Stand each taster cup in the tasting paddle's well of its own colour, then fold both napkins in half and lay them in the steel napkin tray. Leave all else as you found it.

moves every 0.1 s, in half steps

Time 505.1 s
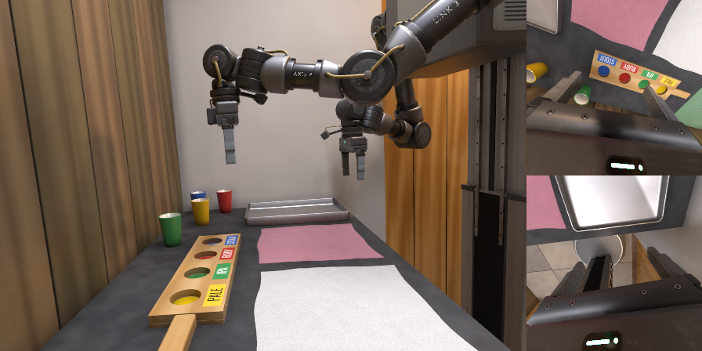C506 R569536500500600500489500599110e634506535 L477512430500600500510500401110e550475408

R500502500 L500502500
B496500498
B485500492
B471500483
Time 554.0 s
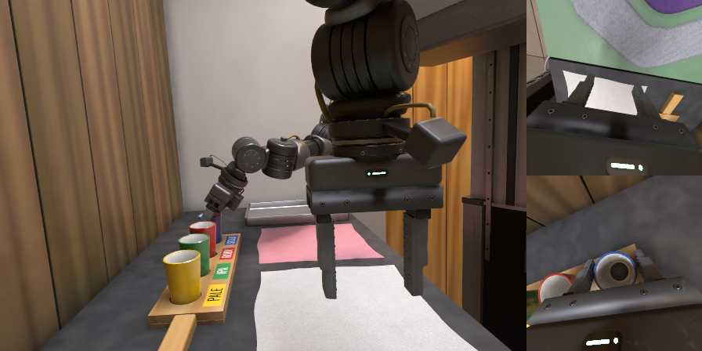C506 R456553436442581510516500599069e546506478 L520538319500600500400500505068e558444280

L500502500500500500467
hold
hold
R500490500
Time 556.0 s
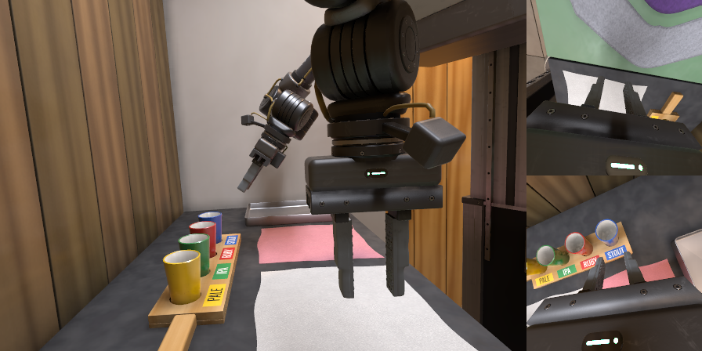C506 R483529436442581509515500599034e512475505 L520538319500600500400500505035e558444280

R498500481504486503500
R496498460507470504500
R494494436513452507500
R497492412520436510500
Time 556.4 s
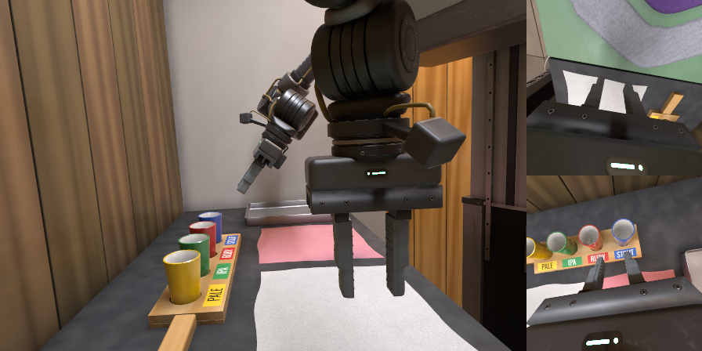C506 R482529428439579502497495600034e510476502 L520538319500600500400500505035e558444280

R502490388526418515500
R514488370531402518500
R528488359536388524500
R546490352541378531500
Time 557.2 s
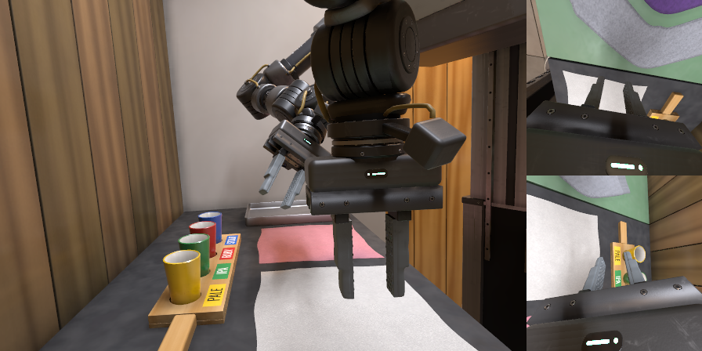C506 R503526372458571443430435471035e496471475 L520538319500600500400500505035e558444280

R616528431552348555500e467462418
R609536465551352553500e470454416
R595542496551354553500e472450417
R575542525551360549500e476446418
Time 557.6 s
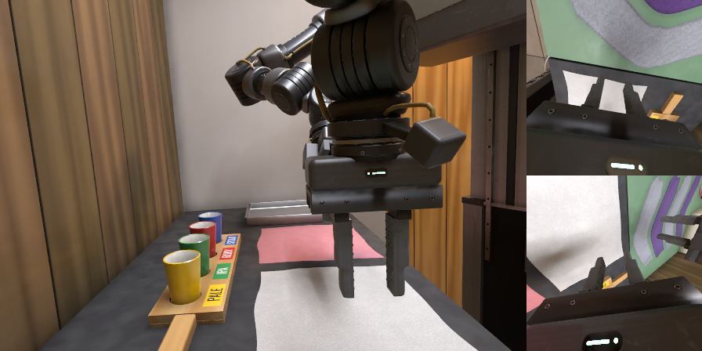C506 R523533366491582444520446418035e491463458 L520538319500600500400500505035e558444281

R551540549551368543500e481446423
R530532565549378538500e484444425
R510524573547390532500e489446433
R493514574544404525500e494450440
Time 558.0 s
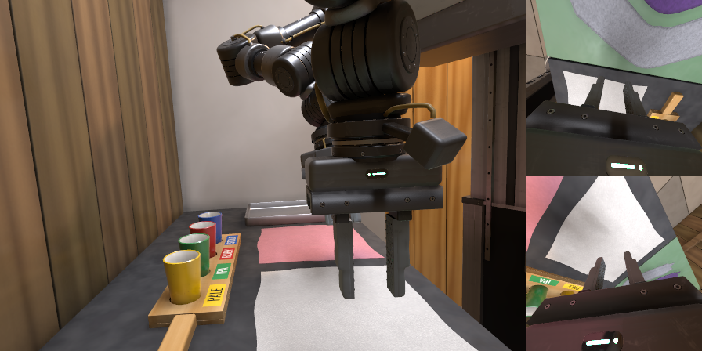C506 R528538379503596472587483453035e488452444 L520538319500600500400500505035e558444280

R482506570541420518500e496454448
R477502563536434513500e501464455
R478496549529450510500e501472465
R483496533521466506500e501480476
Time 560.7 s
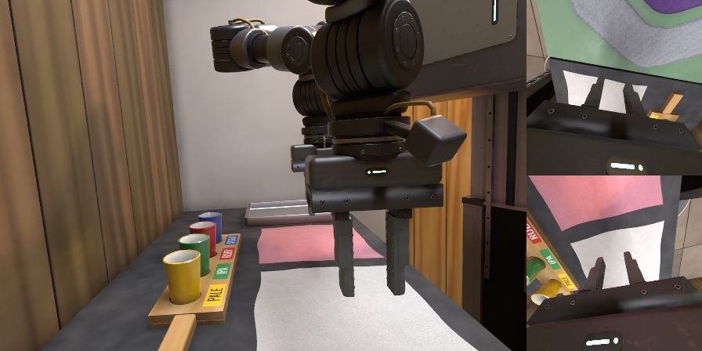C506 R523537392500600500600500497034e484449432 L520537319500600500400500505035e558453277

Re498506502 Le499512496
Re498506502 Le501514496
Re498502502 Le501510496
Re500504502 Le498510498
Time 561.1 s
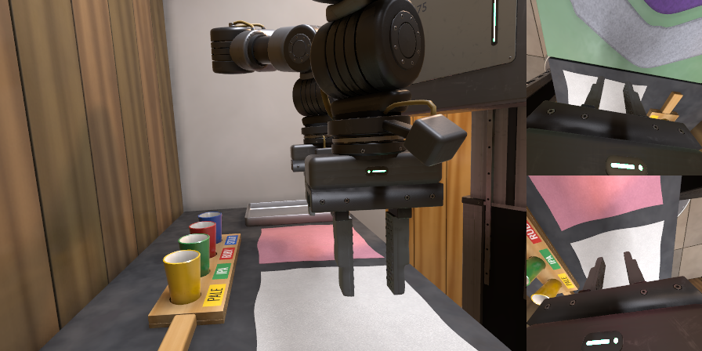C506 R523537392500600500600500497034e484450433 L520537319500600500400500505035e558455276

Re499506504 Le498508498
Re499504504 Le500504498
Re501504506 Le500502498
Re501506506 Le502504500
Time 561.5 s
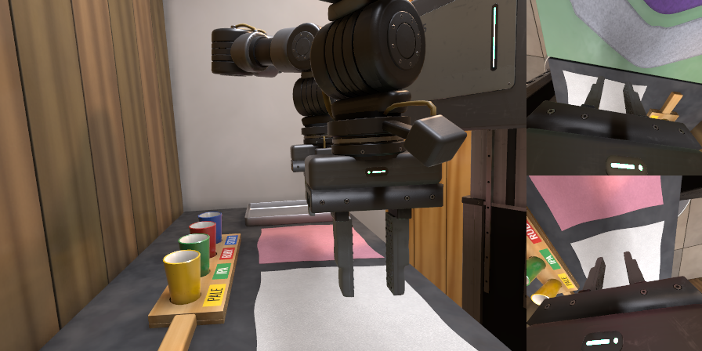C506 R523537392500600500600500497034e484451433 L520538319500600500400500505035e558457275

Re503506507 Le502506500
R502504500e503506507 Le504506501
Re503504507 Le504504501
Re503504507 Le504502501
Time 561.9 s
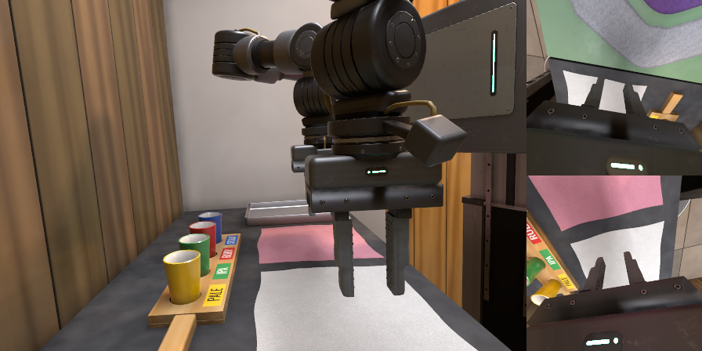C506 R523537392500600500600500497034e484453434 L520538319500600500400500505035e558458275

Re503504507 L500504500e504502503
hold
Re503504507 Le502502502
hold
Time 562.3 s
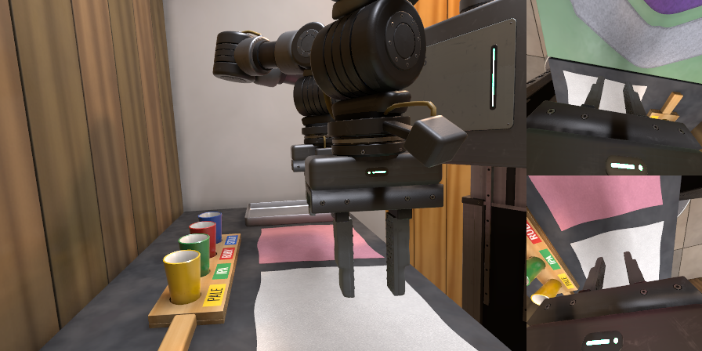C506 R523537392500600500600500497034e485454435 L520538319500600500400500505035e559458276

Re501504504 Le502504500
R500502500
Re501502504 Le502502500
hold
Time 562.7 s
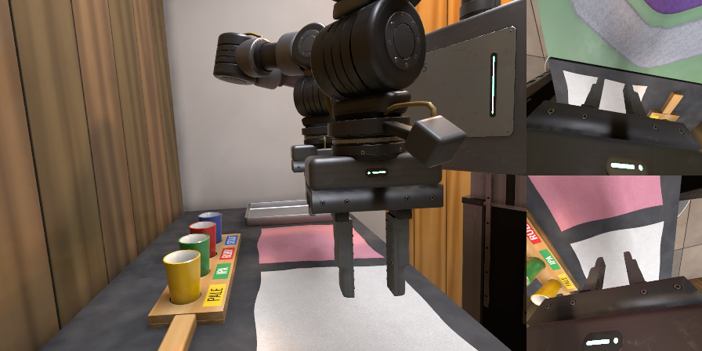C506 R523537392500600500600500497034e485454436 L520538319500600500400500505035e559459276

hold
hold
R500504500
hold
hold
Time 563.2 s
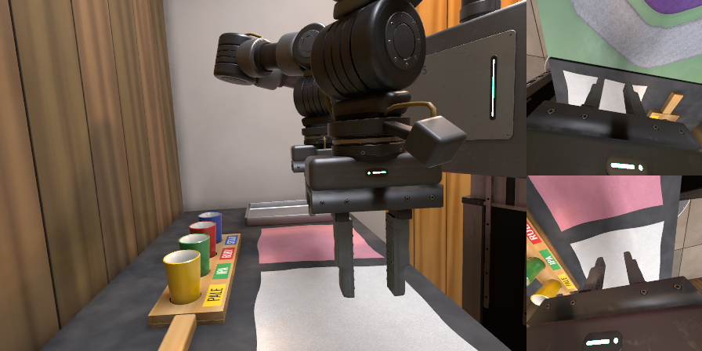C506 R523537392500600500600500497034e485454436 L520538319500600500400500505035e560459276

R500528500e501498496 L502524521e487496512
R500556500e505498487 L504546542e474490527
R500580500e507504477 L504568562500498500500e458492545
R500592500e503522474 L502576570e451508553
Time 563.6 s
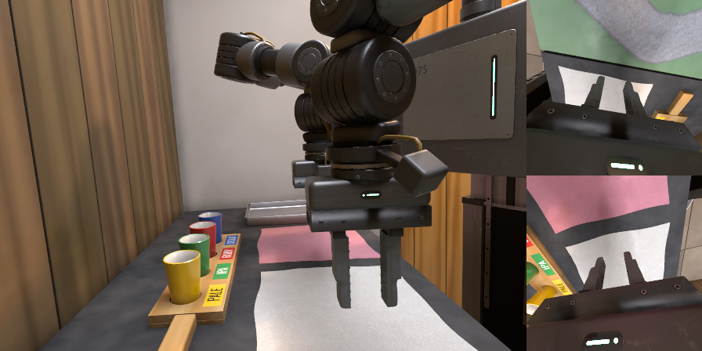C506 R523546392500600500600500497034e486455433 L520545326500600500400500505035e555458281

R500586500e498542479 L504578564e454528548
R498572500e492552490 L505574548
R500554500e493544495 L503564527
R500542500e497534495 L502554511
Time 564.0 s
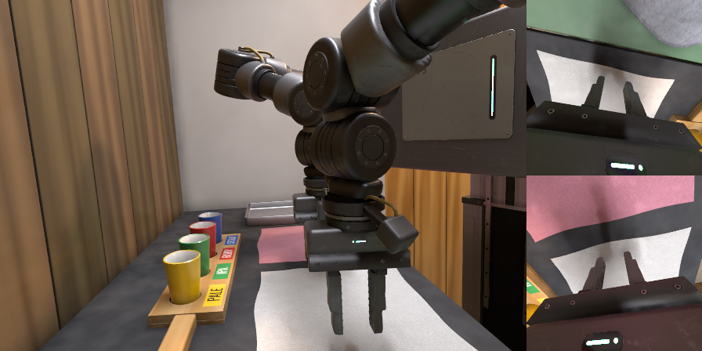C506 R523561392500600500600500497034e485464430 L521560337500600500400500504035e547465289

R502526500e496518499 L502536502
R502516500 L502520500
R500510500 L500510500500500500500
R500510500 L500510500
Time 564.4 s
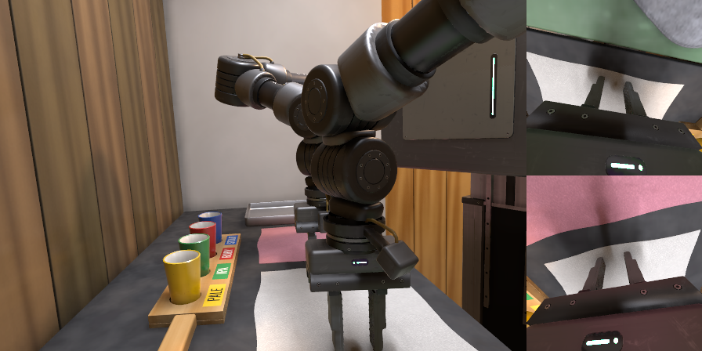C506 R523565392500600500600500497034e485467429 L521565337500600500400500504035e547469289

R500510500 L500510500
R500508500 L500510500
R500508500
hold
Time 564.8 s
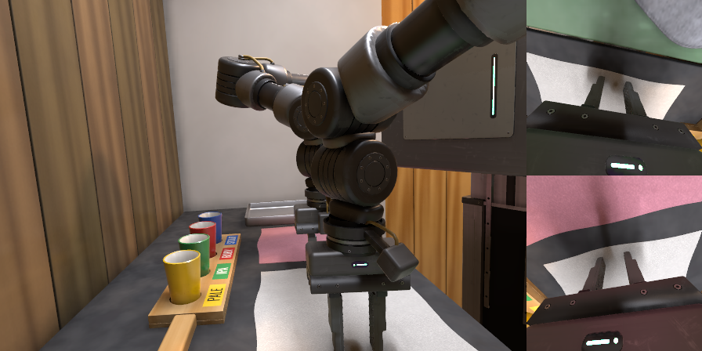C506 R523566392500600500600500497034e485468429 L521565337500600500400500504035e546469289

hold
hold
R500508500500500500492 L500510500500500500492
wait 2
R498508500500500500492
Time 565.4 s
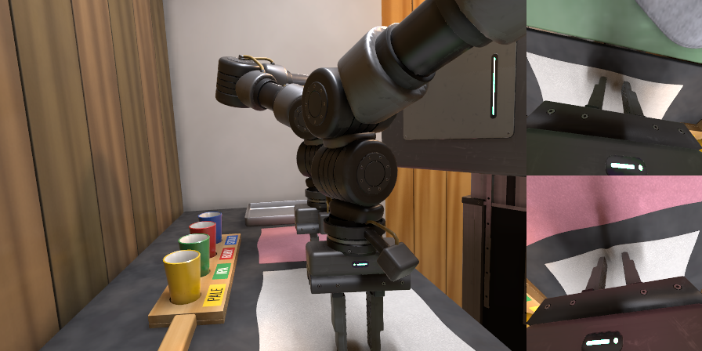C506 R523566392500600500600500497028e485468429 L521565337500600499400500504028e546469290

R498508500 L498510500502500498492
R498508500500500500492
L498510500500500500492
R498508500500500500494
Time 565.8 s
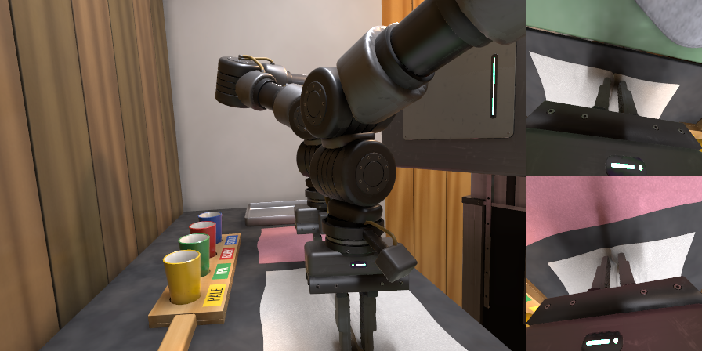C506 R523566392500600500600500497011e485468429 L521565337500600500400500504015e546470290

L502510498500500500494
R498508500500500500496
L500510498500498498497
R500508500500500500497
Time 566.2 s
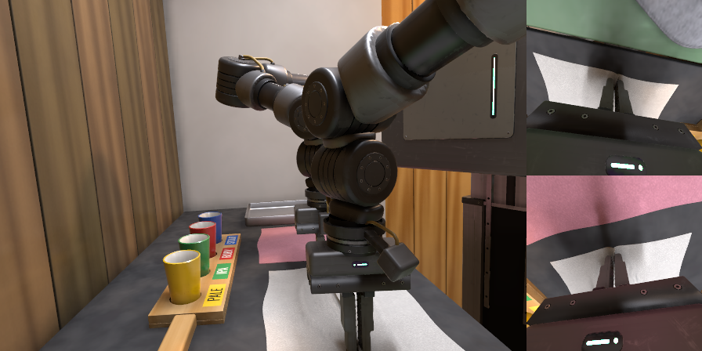C506 R523566392500600500600500497002e485468429 L521565337500600500400500504005e546470289

L498510500500500500497
hold
hold
hold
R500478500 L498480498
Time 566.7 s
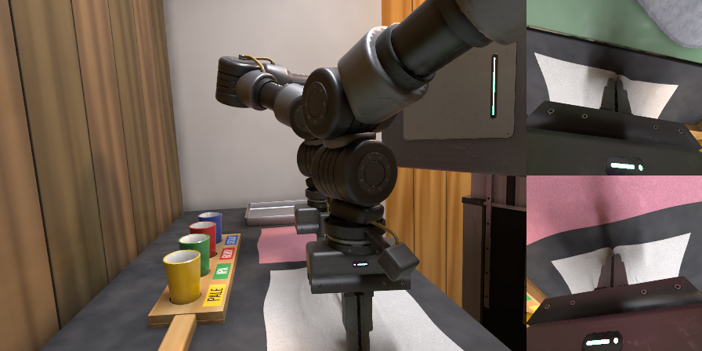C506 R523566392499600500600501497002e485468429 L521565337500600500400500504002e546470290

R500448500 L498448500
R498420502 L498420500
R502412502 L502412500e516416501
R502408502 L502408500e519404508
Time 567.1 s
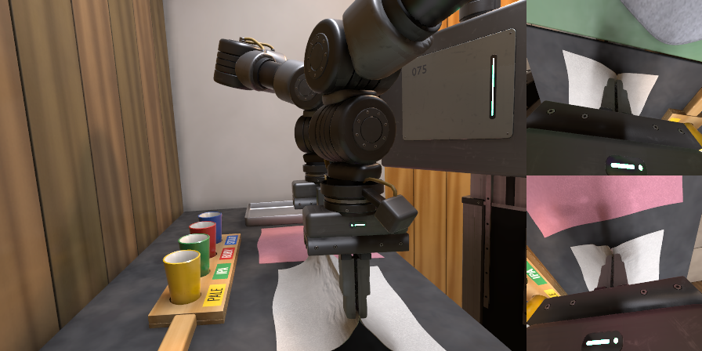C506 R523551392500600500600500497002e486456432 L521552337500600500400500504002e549458289

R502410502 L500410500e523410507
R500410500 L500410500
R500412500e520422531 L500410500
R498410500e524422535 L500408500e532416514
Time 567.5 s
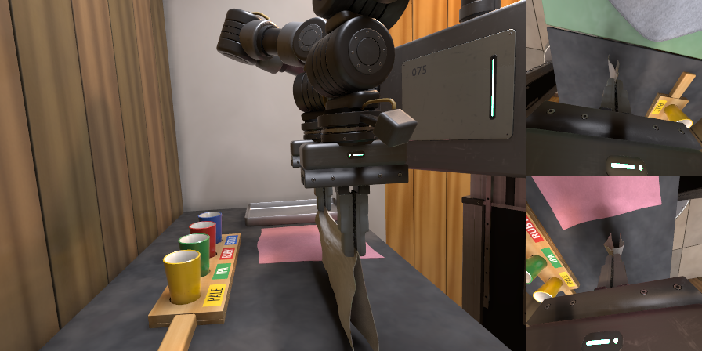C506 R523532392500600500600500497002e490440437 L521533337500600500400500504002e554442290

R496412501e525430538 L496412501e533416519
R485414505500502500500e524438542 L478414506500502500500e526432524
R467424510502506502500e524444544 L457426510502504502500e511454527
R451444513504514509500e532438533 L426448514504512509500e496472532
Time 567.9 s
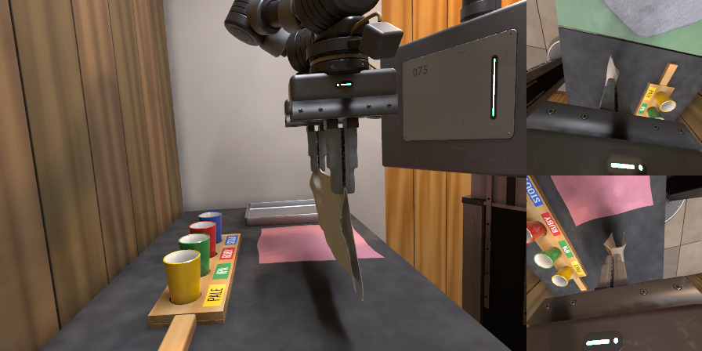C506 R520515393499600500600501495002e494427446 L517515338499600500400499505002e558429295

R440462517507520518500e535444517 L402470519505520517500
R435482518506522520500e529458506 L394490522504522519500
R431494517506520520500e526466501 L391500523506522520500
R427500516505520517500e519476498 L389506525506522520500
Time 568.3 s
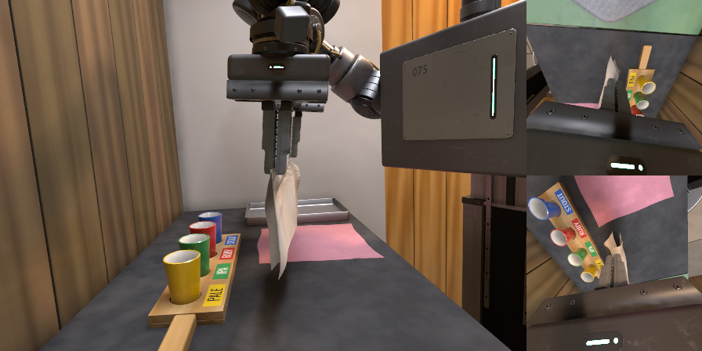C506 R507509396488599505597513481002e500418448 L497510342489599505403488519002e553428302

R429502517505520517500e513486495 L387508526504520519500e460532539
R429502517505522517500e518482489 L387506526504520519500
R427504516507520518500e520484484 L388506529504520519500
R428502514507520518500 L390504529506520520500
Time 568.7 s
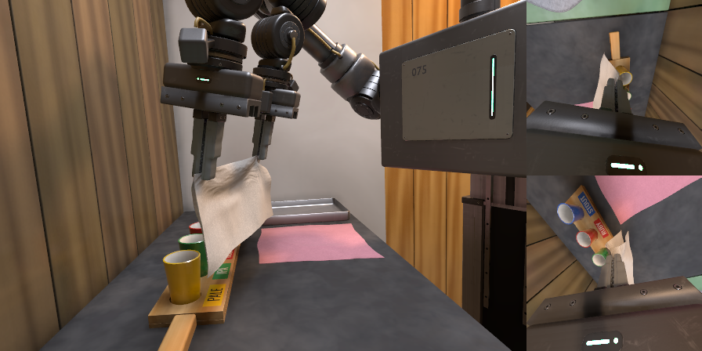C506 R492509399477597511591525468002e504414446 L474511348478597511409475532002e545434312

R430504513505520517500 L392502529506520520500
R428504512504520519500 L388502529504520519500
R428506512505520517500 L388504529504520519500
R433506511505518517500 L396504528505518517500
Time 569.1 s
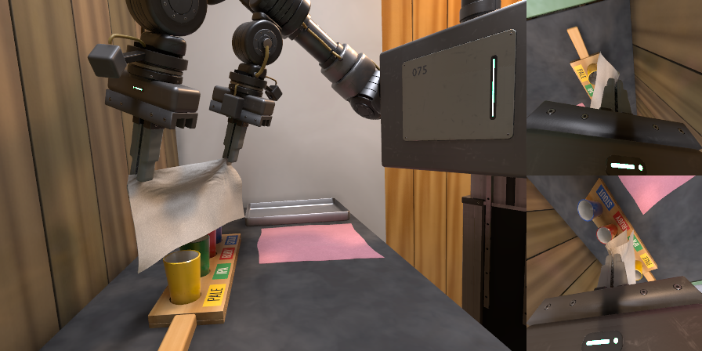C506 R478510402468593519582537457002e503416443 L452510354469593519418463543002e537443327

R441506509505516515500 L411502525505516515500e468564589
R464504505504510509500 L445500518502512511500e482542558
R487502502501504504500 L478502508e494516519
Le500502502
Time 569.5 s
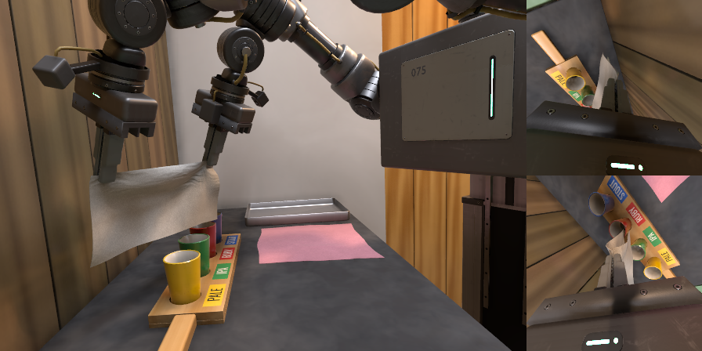C506 R469510403464590523576543452002e502418440 L440510357464590523424457549002e533452340

L502502498
hold
hold
hold
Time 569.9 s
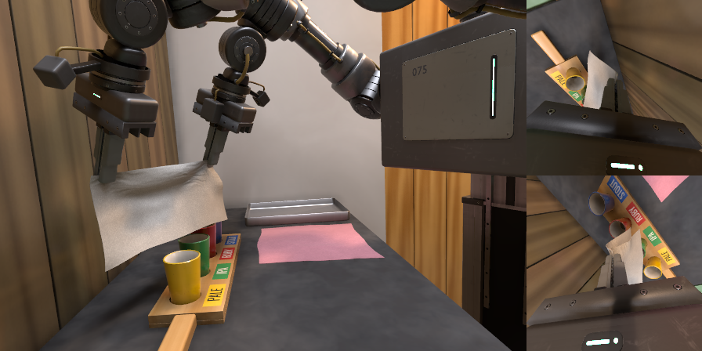C506 R469510403463590523576543452002e502418440 L440510357464590524424457549002e533452339

L500504500
hold
hold
R500504500
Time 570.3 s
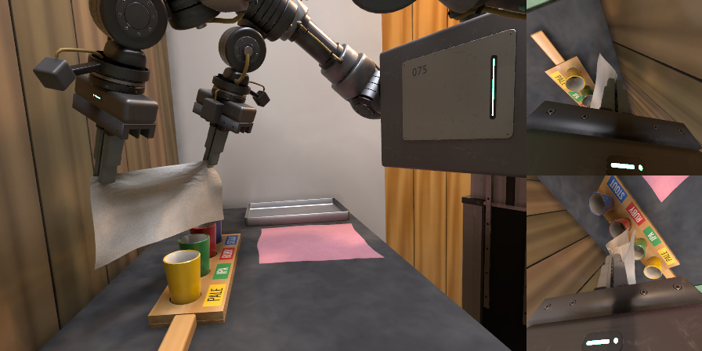C506 R470510403463590523576543452002e502418440 L440510357464590524424457549002e533452340

hold
hold
hold
B500500498
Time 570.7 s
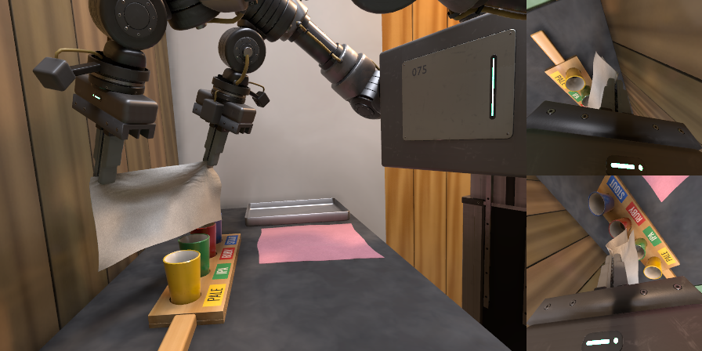C506 R469510403463590523576543452002e502418440 L440510357464590524424457549002e533452340

B500500491
B500500481
B500500470
B500500459
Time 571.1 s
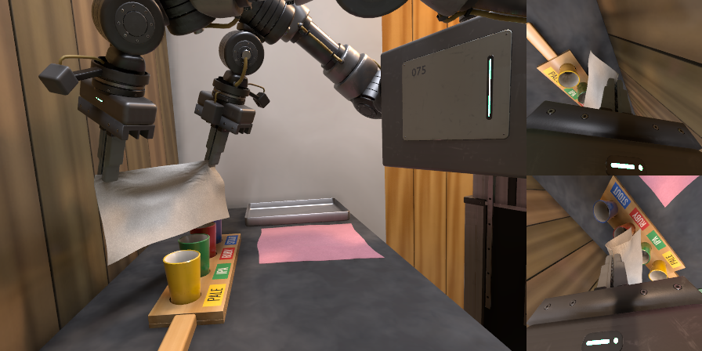C506 R469510410465590525573544448002e504418445 L438510366465590526427457553002e530452344

R499502504 L499502504 B500500449
L499502506 B500500442
R502500504 B500500435
B500500429
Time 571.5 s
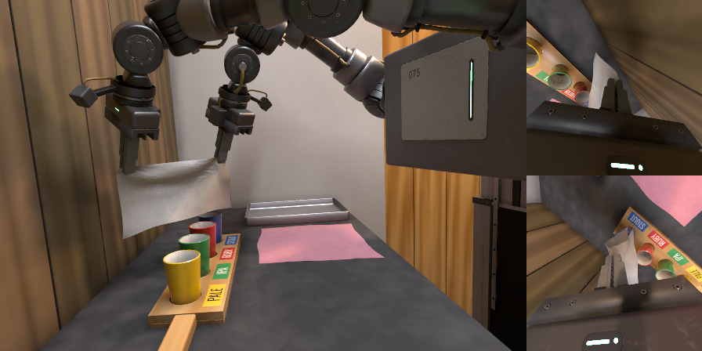C506 R471510435469590531564543436002e511418464 L433511397470590531437457564002e520452360

R502500502500502500500 B500500424
R502502502 L502500502 B500500421
B500500420
B500500419
